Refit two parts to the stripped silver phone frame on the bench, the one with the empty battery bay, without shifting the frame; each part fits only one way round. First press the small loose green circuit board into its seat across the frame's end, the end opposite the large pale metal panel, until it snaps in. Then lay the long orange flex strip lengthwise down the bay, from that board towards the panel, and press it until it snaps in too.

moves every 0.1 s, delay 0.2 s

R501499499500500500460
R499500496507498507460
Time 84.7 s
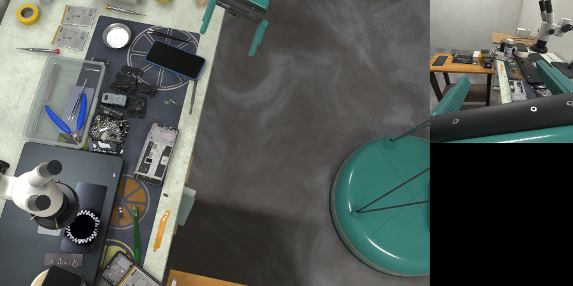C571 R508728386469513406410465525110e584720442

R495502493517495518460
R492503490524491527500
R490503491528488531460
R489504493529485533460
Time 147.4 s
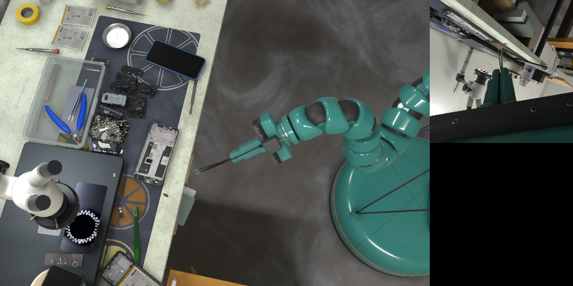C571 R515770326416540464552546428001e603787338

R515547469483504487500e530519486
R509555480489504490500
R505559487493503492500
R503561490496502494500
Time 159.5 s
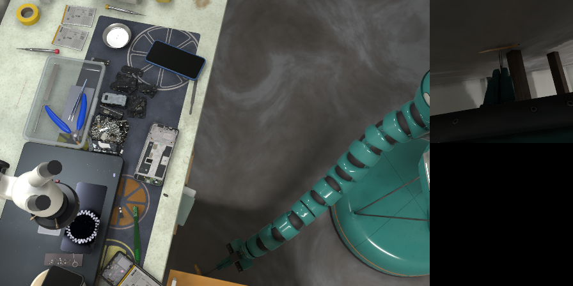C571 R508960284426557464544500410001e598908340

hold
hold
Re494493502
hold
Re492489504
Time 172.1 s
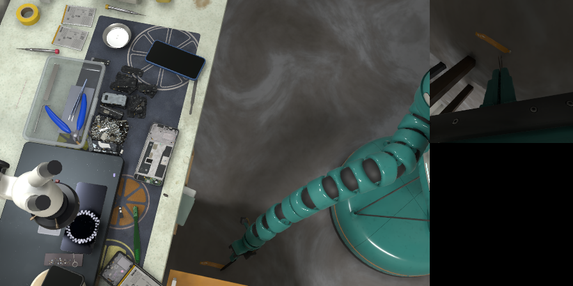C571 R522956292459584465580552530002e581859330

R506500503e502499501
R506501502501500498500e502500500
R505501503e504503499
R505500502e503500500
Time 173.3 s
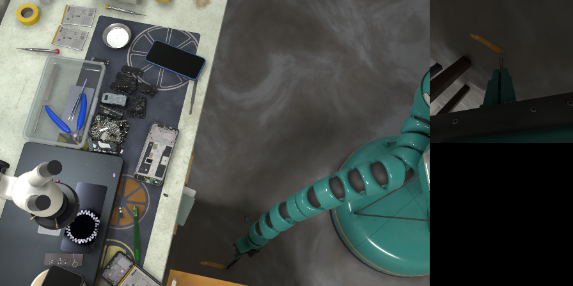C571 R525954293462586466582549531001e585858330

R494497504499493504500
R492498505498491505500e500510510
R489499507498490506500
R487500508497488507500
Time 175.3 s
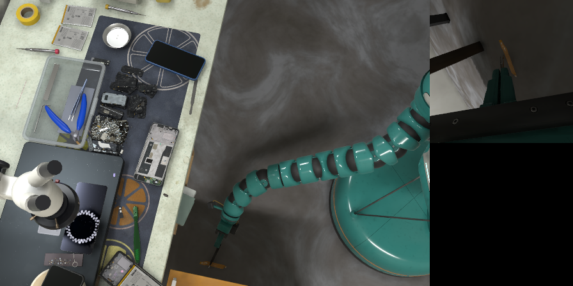C571 R506959304468567433530574560001e577895360

R501503502
R501502503
R502501503
R502500504
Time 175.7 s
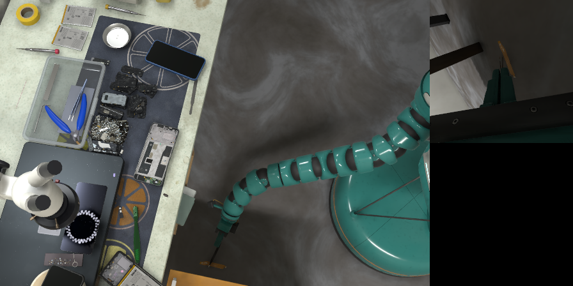C571 R507960305468566432529575559001e577896362

R501500503
R500499504502501499500
R500498504
R501498503503501499500
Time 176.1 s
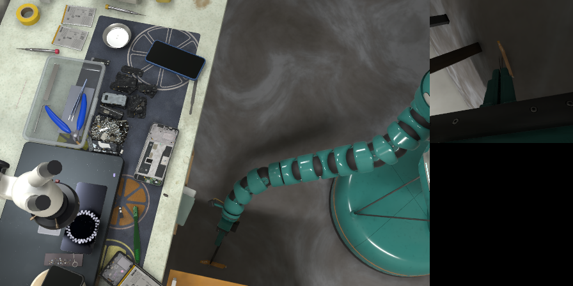C571 R507961306468566433529575559002e578897363

R501499503503501499500
R502499504503501499500
R501498505503501499500
R501498503503501499500
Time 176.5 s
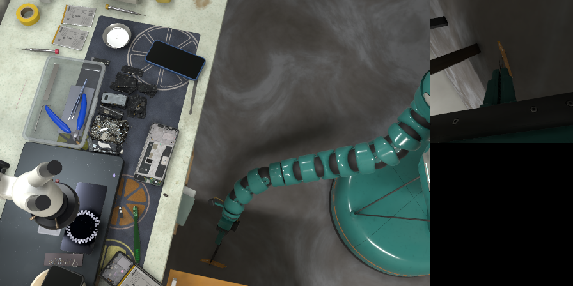C571 R507960308468569435531573561002e579895362

R501499503503502499500
R502499504503502499500
R502499503503501499500
R502498503503501498500
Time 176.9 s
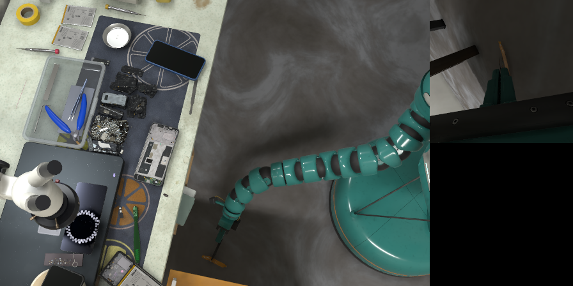C571 R508959309467571438533571563002e580894361

R502498504
R503499502503501499500
R503499502503501499500
R503498503503501498500
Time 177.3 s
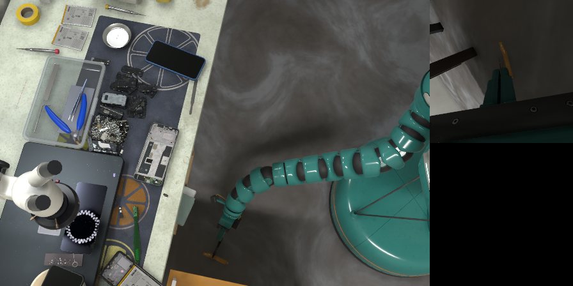C571 R509959311467573440535568564002e581892360

R503499503502501498500
R504499502503501499500
R504499502503501499500
R504499502503501498500
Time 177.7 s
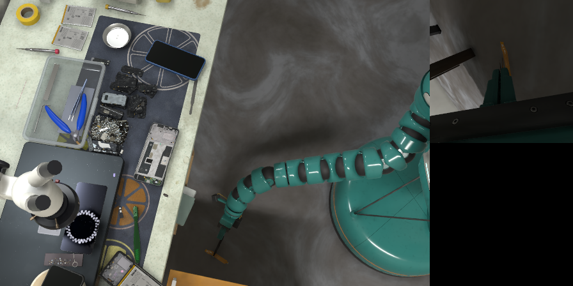C571 R510958312468575442538566565002e582890359

R504499502502501498500
R504499503503501498500
R504499503
hold
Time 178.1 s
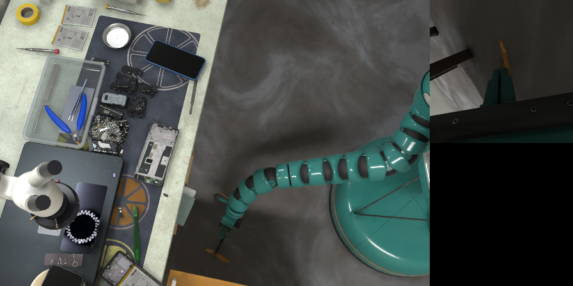C571 R511958313468577445540564566001e583888357

hold
R501500500501500499500
hold
hold
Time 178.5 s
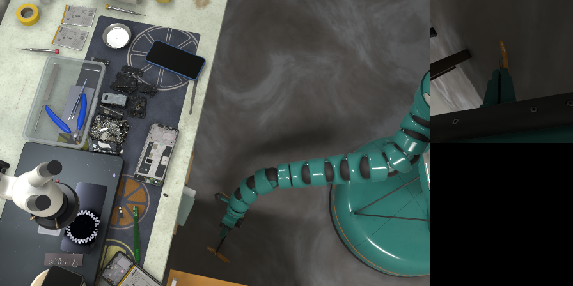C571 R512957313468578446540562567002e584887357

R501497500
R501493500
R501491499
R501491498
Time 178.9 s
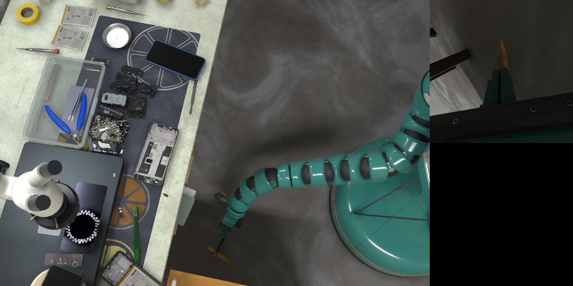C571 R512957313469579447541562567001e584886356

R502494494501499501500
R503497492501498501500
R503500492501498501500
R503502492
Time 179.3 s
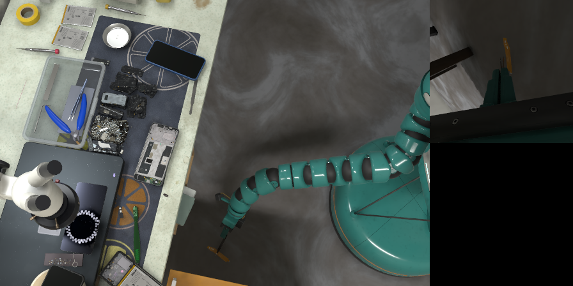C571 R513954311469579447540561568001e585885354

R503503493500499501500
R503504496500499501500
R502504498
R501503499e500500498
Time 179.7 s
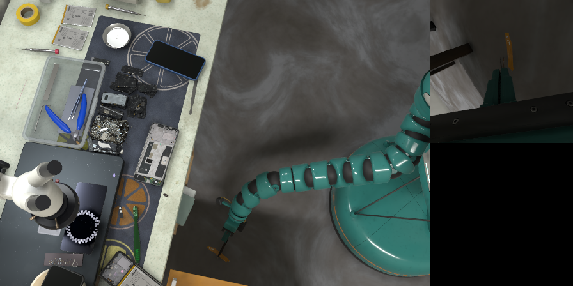C571 R514955309469579447538561569001e586886353

R500503501
R501502503
R501502503e501499500
R502502503e499497497
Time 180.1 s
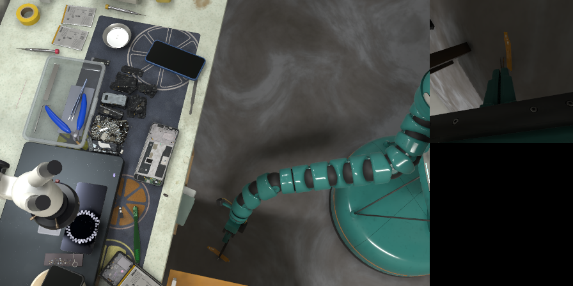C571 R514957309469579447538562569001e586887353

R502502503e500497498
R502501503
R502500503
R503501502
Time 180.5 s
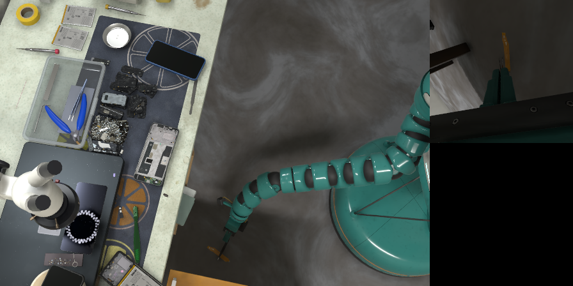C571 R515957310468578446537562569002e586886353

R502500503501498500500
R502501504501496500500
R501501506500495500500
R501500505500495500500e494499506
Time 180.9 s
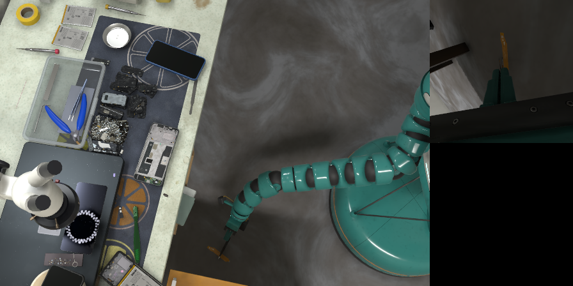C571 R516957311469578446536562570002e586886355

R500499505500495500500
R500499504501495500500
R500501505501496500500
R501500506500496500500
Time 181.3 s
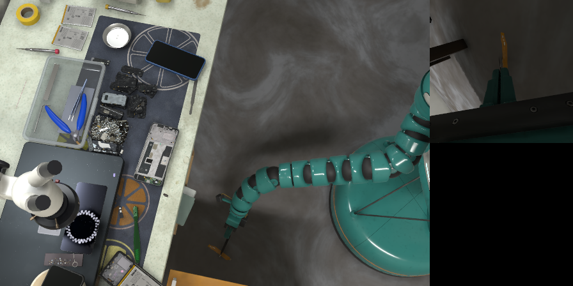C571 R516957313473578443531563572002e584887358

R501500507500495500500
R501501505501495499500e492499505
R500500505501496500500e492498503
R500500505500495500500e493499506
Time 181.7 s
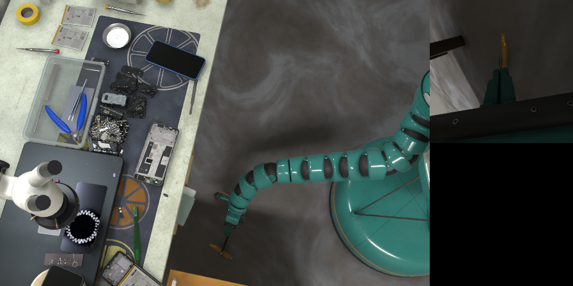C571 R516958315476578442526563573002e582888362

R499500506500495500500e492501508
R498500506501496500500e492502507
R499500506501496500500
R499501505501495500500
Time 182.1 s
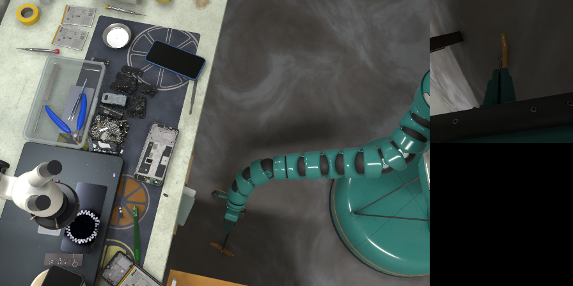C571 R515958318480577440521564574002e579889365

R499501505500495500500
R498500506500495500500
R499501506501496500500
R498500506501496500500
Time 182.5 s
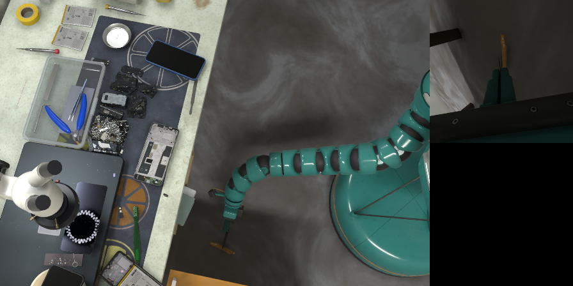C571 R515958319485577438516564575002e576889368

R498501507501496500500
R498500507500495500500
R498500505500495500500
R497499505501495500500
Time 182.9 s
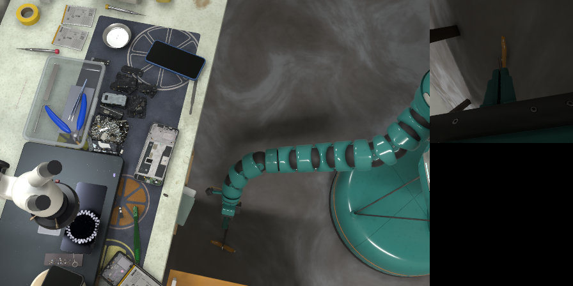C571 R514958322488577437511564576002e572889371

R497499506501496500500
R497500506501496500500
R497501505500495500500
R497499505501495500500
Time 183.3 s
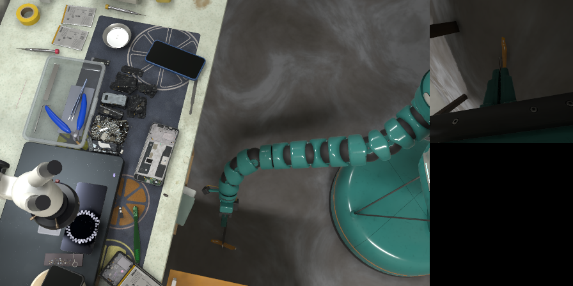C571 R513958324492576436506564576002e567886374

R498498504
hold
hold
R500497500
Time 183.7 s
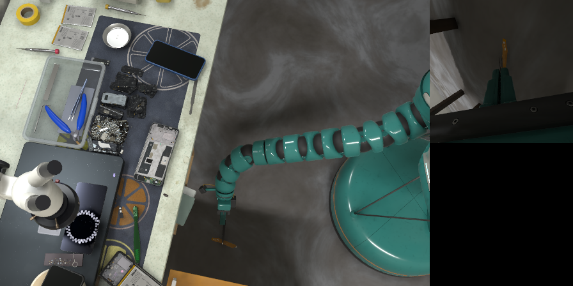C571 R512958326496576435502565576001e563883376

R500493500
R502491497e502492491
R505491496
R508494494500500499500
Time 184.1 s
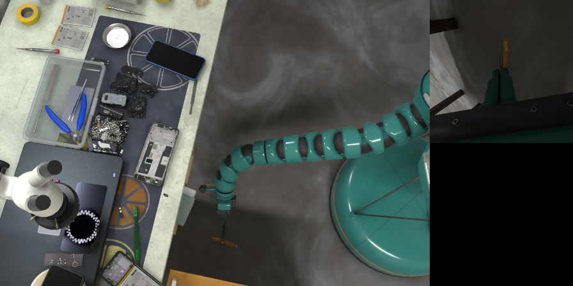C571 R512956326496577436502564577001e564882375

R510497492500501499500
R511500491500501499500
R510501491500501499500
R508504493
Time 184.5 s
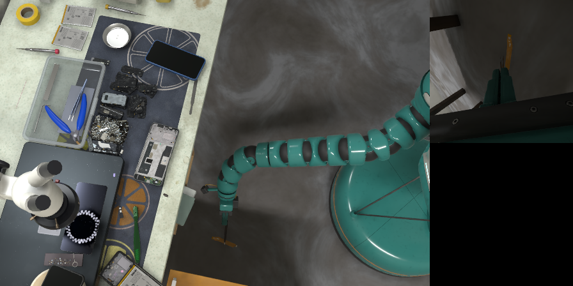C571 R515954323496577436503564577001e568880370

R506504494
R503504498
R501503500
R500503502
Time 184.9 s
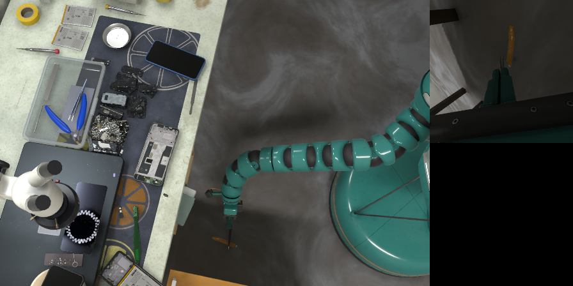C571 R518956321496577436504564576001e569880367

R500502503
R500502503
R501502503
R502502503
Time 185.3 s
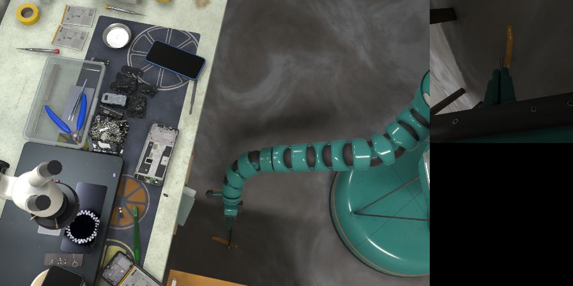C571 R518957321496576436504565576001e569881368

R502501504
R502500504
R501501503
R501501503502499500500
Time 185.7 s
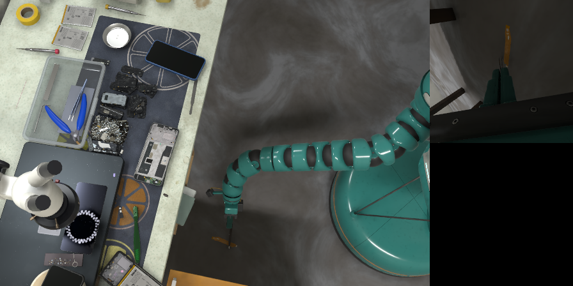C571 R519958323496576435504565576002e570882369

R502500504
R501499505502498500500
R501500503502497499500
R501500504502498500500
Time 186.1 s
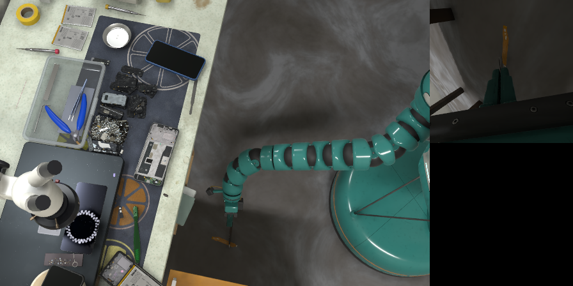C571 R519958324496577436503564576001e570882370

R501499505502498500500
R500500505502498500500
R499499505502498500500
R500499504502498500500
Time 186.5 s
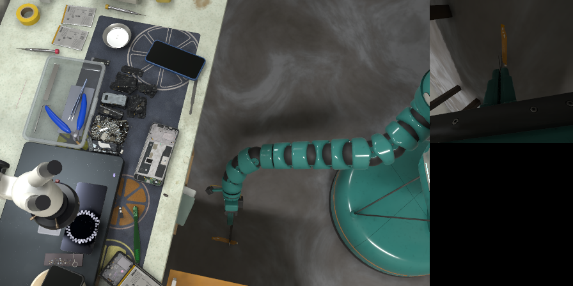C571 R519958325499578437501563578002e569883372

R500499503502498500500
R500499505502498500500
R500499504502497500500
R499499505
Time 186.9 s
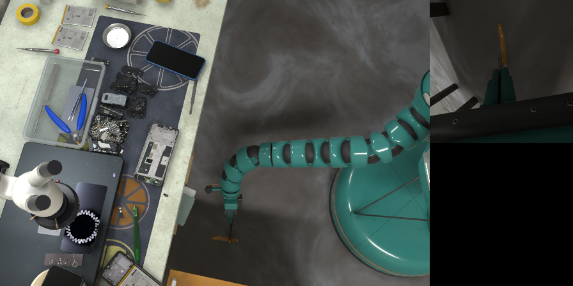C571 R519957328501579438499562579002e568883373

R499499504502498500500
R500500504502498500500
R499499505502498501500
R499500505502498501500
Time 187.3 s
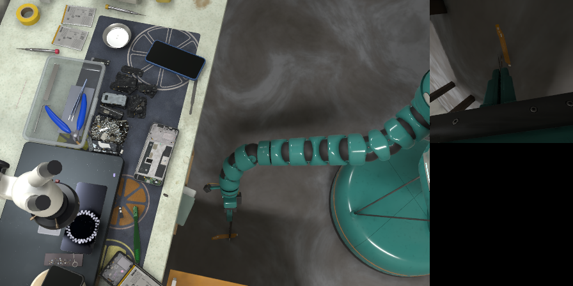C571 R519957329503579439496561579002e567883375

R499500505502498500500
R499500503502498500500
R498500504503498500500
R498499505503498500500
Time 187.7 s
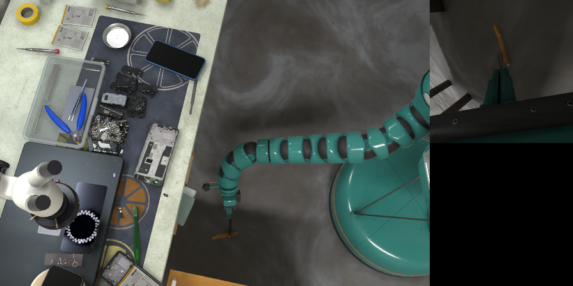C571 R518957331505580441493560580002e565882376

R499499505502498500500
hold
hold
hold
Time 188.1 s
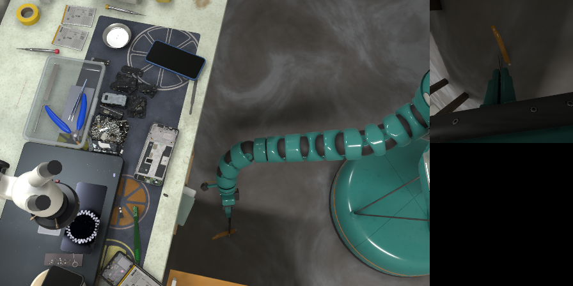C571 R517956333506582442491558581002e563881377

hold
R500498499
R500495499e500494498
R500490500e499489499
R500485499e500485500
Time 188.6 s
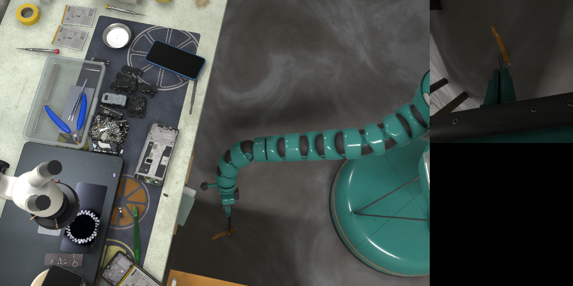C571 R517956333506582443491557581001e563880377

R500481500e500482500
R501477500e501481499
R501475500e502480499
R500477500e501480500
